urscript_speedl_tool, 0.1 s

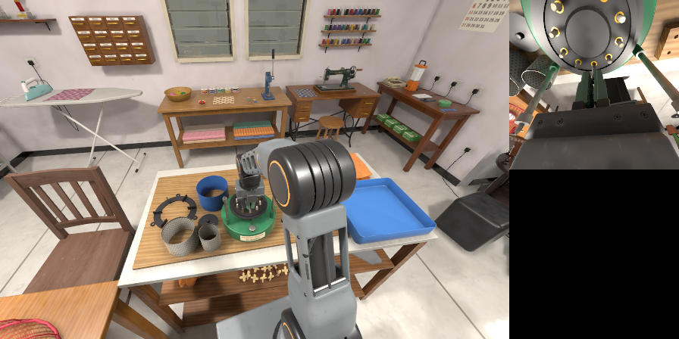R -17 565 477, 0 100 0, 98 0 17, 6. Base. Camera 744, 0 64 77, 100 0 0

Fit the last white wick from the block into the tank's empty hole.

speedl(in_tool([-0.004, -0.001, 0.081, 0.00, 0.00, 0.00]), a=5)
rq_move(255)
set_base([0.000, 0.000, 0.00])
